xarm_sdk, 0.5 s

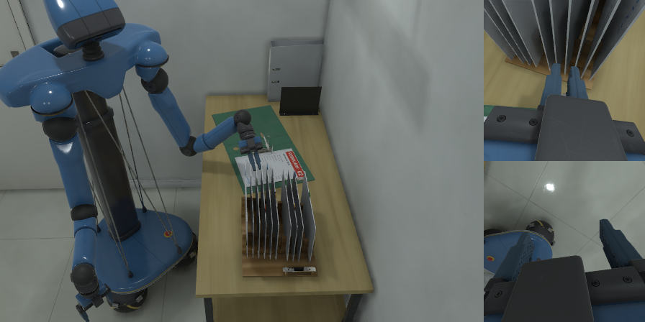R 459 -443 713, 0 0 -100, 0 -100 0, 94. L 560 327 968, 72 -39 -57, -55 -82 -14, 13. Base. Camera 1364 -659 2155, -50 55 -67, 74 67 1
right.set_servo_cartesian([459.3, -443.0, 713.2, -180.0, 0.0, 0.0])
right.set_gripper_position(850)
left.set_servo_cartesian([560.1, 327.3, 967.5, -166.0, -54.1, -45.3])
left.set_gripper_position(117)
base.move(0.0, 0.0, 0.0)

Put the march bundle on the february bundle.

left.set_servo_cartesian([582.5, 325.5, 994.1, -177.1, -65.1, -49.0])
base.move(0.1, 0.0, 0.0)
